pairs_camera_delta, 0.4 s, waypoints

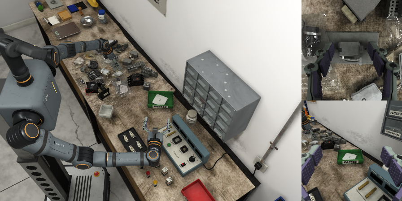R 36 98 1474, 11 -77 63, 99 9 -6, 101. L -264 -284 2115, 28 47 84, 48 69 -54, 64. Camera 1524, -1 -61 -79

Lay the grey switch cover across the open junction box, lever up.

R: position x=+1 y=+0 z=+1 | L: position x=+1 y=+2 z=+3 rotation rx=-0.1 ry=+0.0 rz=-0.1 grip=+1
